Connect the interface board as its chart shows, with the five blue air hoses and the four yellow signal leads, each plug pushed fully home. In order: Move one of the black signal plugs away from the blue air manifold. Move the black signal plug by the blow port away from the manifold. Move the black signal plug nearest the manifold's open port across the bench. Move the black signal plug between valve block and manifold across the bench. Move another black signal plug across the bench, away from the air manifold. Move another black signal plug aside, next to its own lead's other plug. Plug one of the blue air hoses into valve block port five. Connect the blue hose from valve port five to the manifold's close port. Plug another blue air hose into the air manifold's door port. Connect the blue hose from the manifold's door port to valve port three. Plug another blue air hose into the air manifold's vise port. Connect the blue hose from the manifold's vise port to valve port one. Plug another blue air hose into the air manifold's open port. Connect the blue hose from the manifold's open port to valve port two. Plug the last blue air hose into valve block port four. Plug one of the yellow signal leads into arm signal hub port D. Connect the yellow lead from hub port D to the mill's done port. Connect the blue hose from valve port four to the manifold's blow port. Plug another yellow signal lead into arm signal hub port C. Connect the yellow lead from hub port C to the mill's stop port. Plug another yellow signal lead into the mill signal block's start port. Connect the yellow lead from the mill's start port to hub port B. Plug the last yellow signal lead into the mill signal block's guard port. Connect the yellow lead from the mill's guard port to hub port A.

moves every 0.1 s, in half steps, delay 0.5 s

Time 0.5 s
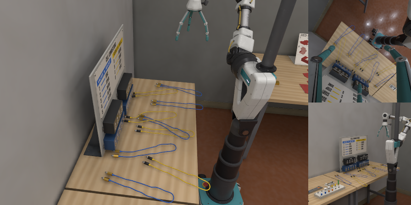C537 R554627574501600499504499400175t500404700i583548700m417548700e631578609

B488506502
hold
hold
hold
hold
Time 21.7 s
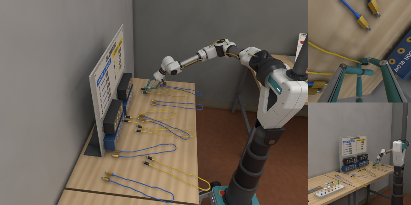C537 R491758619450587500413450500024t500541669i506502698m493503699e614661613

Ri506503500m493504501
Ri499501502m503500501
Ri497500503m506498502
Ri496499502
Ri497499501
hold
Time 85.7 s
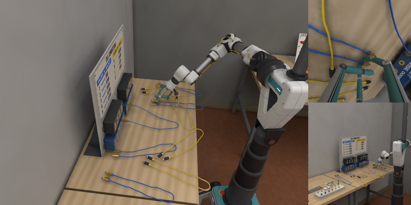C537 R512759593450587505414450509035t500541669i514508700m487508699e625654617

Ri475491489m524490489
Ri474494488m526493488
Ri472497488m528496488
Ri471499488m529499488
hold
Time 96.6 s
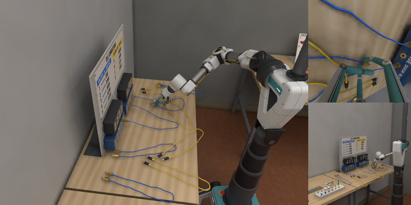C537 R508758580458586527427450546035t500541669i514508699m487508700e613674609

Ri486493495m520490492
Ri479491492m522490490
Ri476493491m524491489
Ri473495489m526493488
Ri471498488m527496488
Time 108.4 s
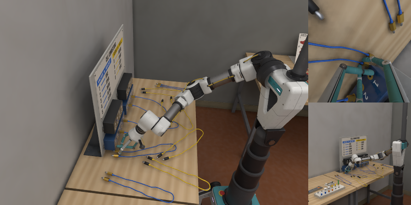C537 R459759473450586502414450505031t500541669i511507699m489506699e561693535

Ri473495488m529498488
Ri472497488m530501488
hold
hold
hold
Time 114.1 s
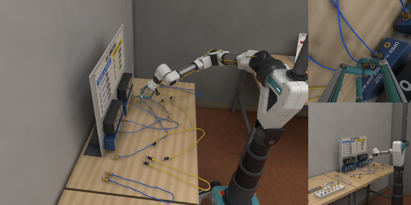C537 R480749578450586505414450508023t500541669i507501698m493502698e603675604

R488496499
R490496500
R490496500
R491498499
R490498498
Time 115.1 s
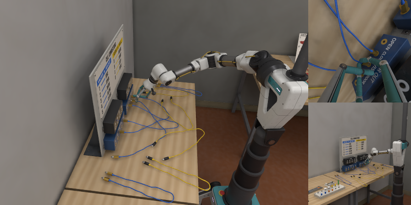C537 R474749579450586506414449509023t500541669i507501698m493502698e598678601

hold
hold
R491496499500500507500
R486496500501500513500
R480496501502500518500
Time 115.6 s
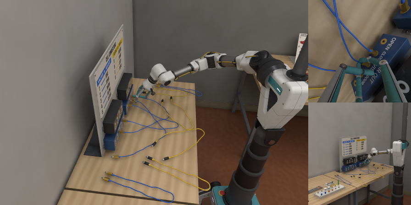C537 R473749579450586506414450509023t500541669i507500698m493500698e597678600

R480494501502500518500
R478492500502500518500
R476490500501500516500
R471490499501500513500
R470488501
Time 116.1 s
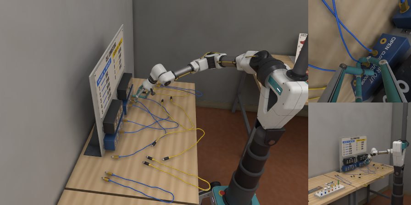C537 R472749579448585506415448509023t500541669i507499698m493500698e598679600

R472490502i491511500m508511501
R481492499i487515500m512515501
R494496498i487514501m512515502
R507498497i486514501m513515502
R515502496500500497500i484513500m514514501
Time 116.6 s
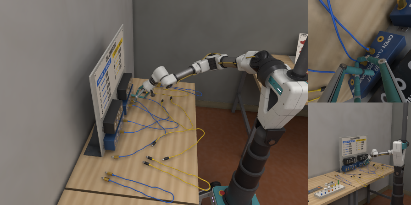C537 R469749580440580507420440508028t500541669i507492696m493492695e600681600

R521502495498498489500i482512497m516513499
R515502496
R509500497499500492500
hold
hold
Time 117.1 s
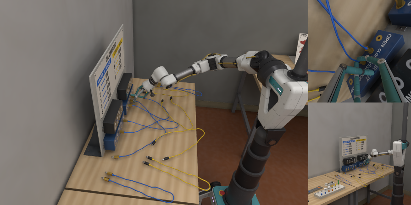C537 R469748580439579507421439508028t500541669i507493697m493493697e600681600

hold
hold
Ri507504500m490506500
Ri510506500m487507499
Ri513507500
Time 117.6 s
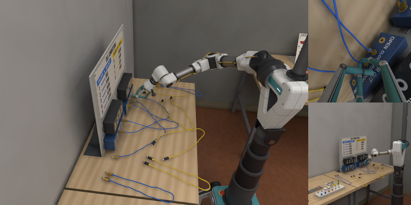C537 R472749579444582506418443509025t500541669i508504700m493504700e600679601

hold
Ri499499500m502498500
Ri494497500m505497500
Rm505497500
Ri497498499m503498500
hold
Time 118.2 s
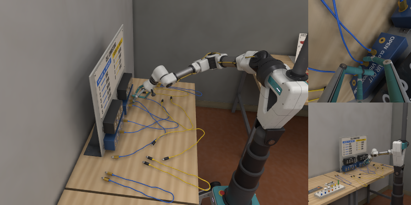C537 R472749579444583506418444509043t500541669i518511700m481511700e600679601

hold
R516474491
R528452481
R534434448e509474516
R532432415501498498500
R519444382
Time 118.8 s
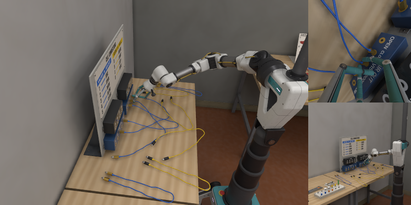C537 R472749579444583506418444509035t500541669i513508699m486508700e600679601

R506460363500498497500
R496478351500498497500
R490486349500498497500
R487494347501498496500e428540425
R486496349501498496500e427536420
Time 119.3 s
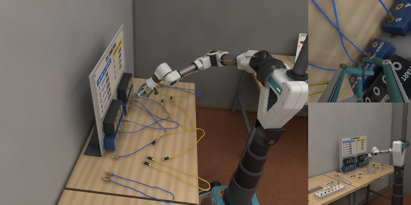C537 R476740571444583506418444508035t500541669i513508699m486508700e601676603

R486496349e427532415
R486496349500498497500e431530410
R486496349500498497500e433526404
R486496349500498497500e436524399
R486496349500498497500e438518396
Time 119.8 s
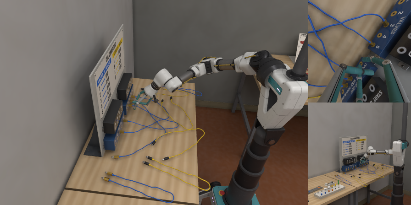C537 R475737542446584505417445507035t500541669i514508699m487508700e590684593

R486496349500498497500
R486496349
R486496349500498497500
R480504350
R472508354500496497500e456492377
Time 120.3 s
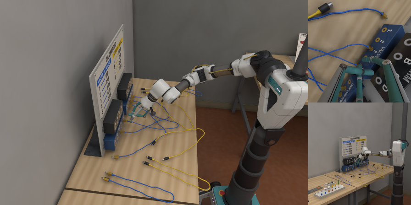C537 R472737512448585504415448507035t500541669i514508699m487508700e575689574

R465520368e462488383
R460526389e469484393
R459536425
R464536460
R479530485
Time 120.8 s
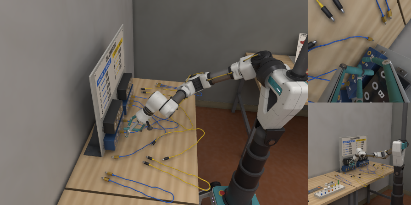C537 R468737482450586503414449506035t500541669i514508699m487508700e564692550

R491516496
hold
hold
hold
hold
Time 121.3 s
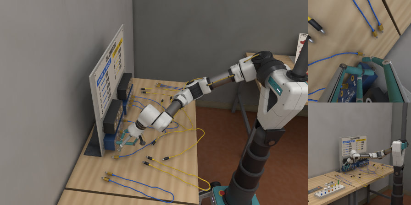C537 R461743465451587503413451505035t500541669i514508699m487508700e558690530

R503518500500488500500
R503538500500478500500
R503558502500470500500
R503562502500468500500
R503554500
R504544498500486500500
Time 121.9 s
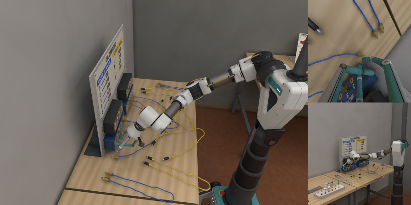C537 R459745465450587503413450505035t500541669i514508699m487508700e559690529

R502526497
hold
hold
R503498500
hold
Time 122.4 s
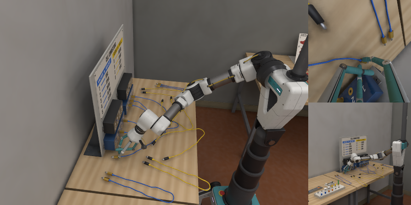C537 R459756465451587494414450489035t500541669i514508699m487508700e561693533

hold
Ri487493497m513492497
hold
Rm511494497
Ri487494496m514494495
Ri480492492m520492491
Ri476492490m525491489
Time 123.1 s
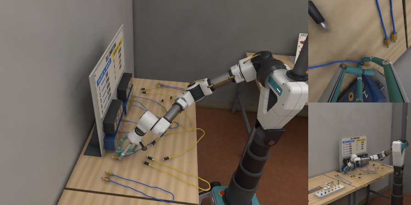C537 R459759464451587493414450488035t500541669i514508699m487508700e562694532

Ri474493488m526493488
Ri473496488m528496488
Ri472498488m529498488
hold
hold
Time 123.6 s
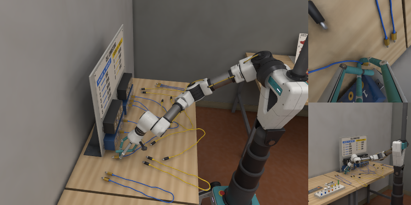C537 R459758465451587493414450488024t500541669i507502699m493502699e562694532

R522492496
R542478495e507504529
R552450499499502502500e504498539
R550424508499506502500
R551428528500518500500
R554450545500530500500
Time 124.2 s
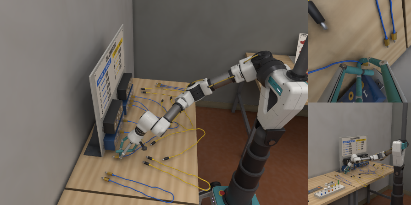C537 R459758465451587493414450488023t500541669i506501698m493501698e562694532

R547478555501536498500
R528496554500534500500
R499508540
R478516524503512500500
R474512509
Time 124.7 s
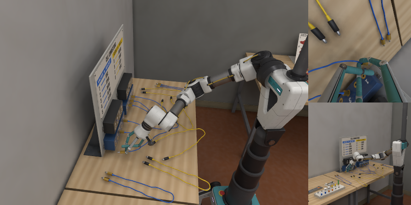C537 R468748467450586495414450492023t500541669i506501698m493501698e563694540

hold
hold
hold
hold
hold
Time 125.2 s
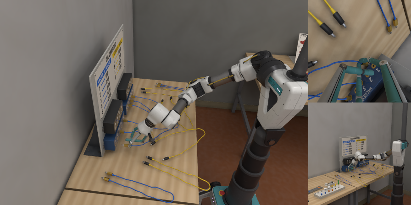C537 R471749476450587504414450507023t500541669i506501698m493501698e565697543

hold
R493496500500504500500
R484494499500506500500
R477492498500508500500
R478494497500508500500
R482494497
R486496500
R487496501
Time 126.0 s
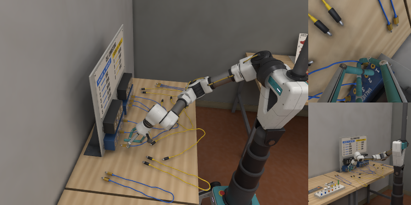C537 R469749476450587505414450507023t500541669i506501698m493501698e565696542

R488498499
R488496499
R490496498
R490496500e491490499
R490496500
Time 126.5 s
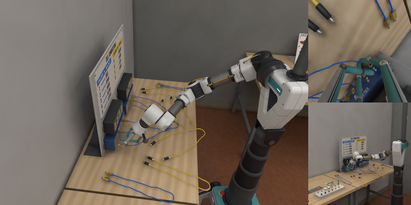C537 R465749477451587507414450511023t500541669i506501698m493501698e563695538

hold
hold
hold
hold
R492496501500500507500
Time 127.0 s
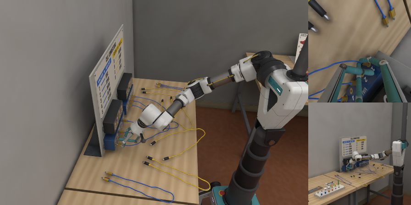C537 R462749477451587507414450512023t500541669i506501698m493501698e562694537

R484496501501500513500
R482496502502500518500
R480496501503500519500
R479494502502500518500
R476494503501500516500
R471492504501500513500
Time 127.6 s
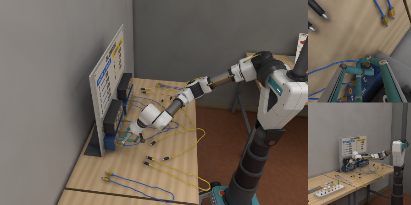C537 R462749477451587507414450512023t500541669i506499697m493499698e561693537

R468492504
hold
R478494504i491517502m511515502
R494498501i492517503m512515502
R507498500499502502500i493518504m513514502
